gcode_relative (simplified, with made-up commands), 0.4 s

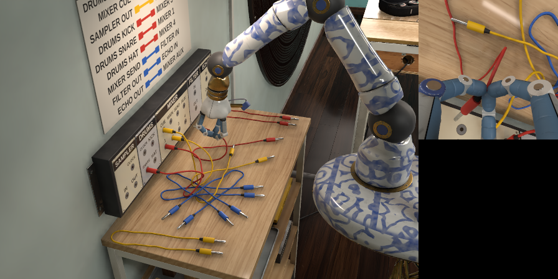R 563 -32 97, 14 -2 -99, 6 100 -1, 0, tips 0 -11 133, 7 4 132, -4 3 133. Base. Camera 90 1079 896, 33 -76 -56, -93 -37 -5

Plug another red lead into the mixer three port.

G91 G1 X8.0 Y1.0 Z-2.5 A0.2 B-0.1 C6.1 S0.0
M100 (thumb) 0.0 -1.9 1.3
M100 (index) 2.4 1.1 1.8
M100 (middle) -2.1 1.2 1.9
